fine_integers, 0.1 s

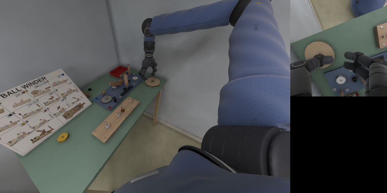R 737 -378 111, -2 3 -100, -15 99 3, 27, tips 0 -26 159, 15 24 160, -15 24 160. Base. Camera 129 -44 576, 63 -32 -70, -45 -89 0
73654,-37802,11101,2291,-31152,-521,2722,0,-2550,15857,1517,2407,16010,-1517,2437,16033,0,0,0

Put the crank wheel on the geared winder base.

76334,-42362,10841,-2484,-31244,-197,2753,0,-2568,15862,1517,2462,16003,-1517,2445,16025,-1,-1,-1
